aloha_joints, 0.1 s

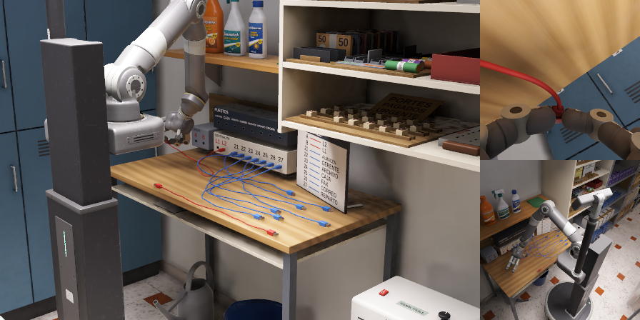R joints -11 50 17 111 -88 -32 -11, 499 404 911, 0 69 -73, -77 46 44, 5, tips 0 -17 159, 30 95 176, 0 12 160, -30 94 177. Torso joints 851. Camera -932 -1673 1544, 63 72 -27, 75 -66 0
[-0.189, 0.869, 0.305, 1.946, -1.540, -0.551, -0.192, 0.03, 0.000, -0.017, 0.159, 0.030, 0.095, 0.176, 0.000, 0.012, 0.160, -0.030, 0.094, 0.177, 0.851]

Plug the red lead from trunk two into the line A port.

[-0.087, 0.846, 0.400, 2.042, -1.242, -0.488, -0.328, 0.00, 0.000, -0.004, 0.151, 0.030, 0.095, 0.176, 0.000, -0.006, 0.149, -0.030, 0.094, 0.177, 0.851]
